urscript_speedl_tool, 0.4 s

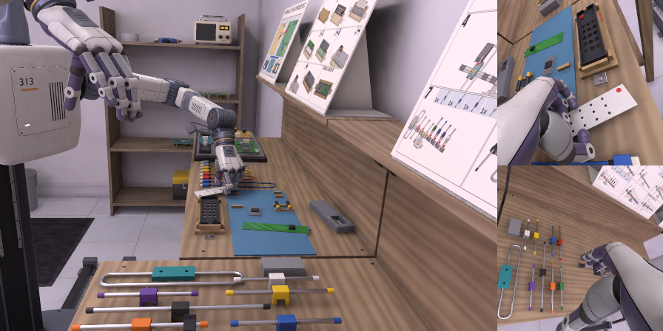R -211 95 589, 0 100 0, 93 0 -38, 96, tips 15 -12 123, 21 106 124, 4 106 125, -13 107 122, -28 104 102. L -59 423 1141, -8 100 3, -40 -6 92, 20, tips 17 -23 106, 17 -71 107, 6 -44 65, -10 -42 58, -21 -41 53. Base. Camera 1210, 1 28 96, 100 -5 0

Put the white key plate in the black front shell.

speedl(in_tool([0.000, 0.000, 0.000, 0.00, 0.00, 0.00]), a=5) # right
rq_move(0) # right
set_thumb([0.000, 0.000, 0.000]) # right
set_index([0.000, 0.000, 0.000]) # right
set_middle([0.000, 0.000, 0.000]) # right
set_ring([0.000, 0.000, 0.000]) # right
set_little([0.000, 0.000, 0.000]) # right
speedl(in_tool([0.001, 0.002, -0.037, 0.00, 0.00, 0.00]), a=5) # left
rq_move(241) # left
set_thumb([0.002, -0.002, 0.000]) # left
set_index([0.003, 0.003, 0.000]) # left
set_middle([0.000, 0.000, 0.000]) # left
set_ring([0.000, 0.000, 0.000]) # left
set_little([0.000, 0.000, 0.000]) # left
set_base([0.000, 0.000, 0.000])
